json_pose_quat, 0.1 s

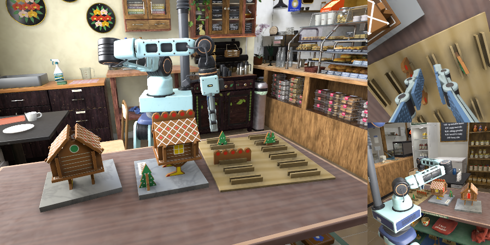R 443 225 137, 3 10 -99, -100 4 -3, 22. Base. Camera 1284 114 427, -95 0 -31, 1 100 -4
{"arm": {"position": [0.443, 0.225, 0.137], "rotation": [0.046, -0.691, 0.721, 0.024], "gripper": 0.022}, "base": [0.000, 0.000, 0.000]}

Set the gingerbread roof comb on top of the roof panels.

{"arm": {"position": [0.477, 0.262, 0.128], "rotation": [0.022, -0.726, 0.687, 0.010]}}
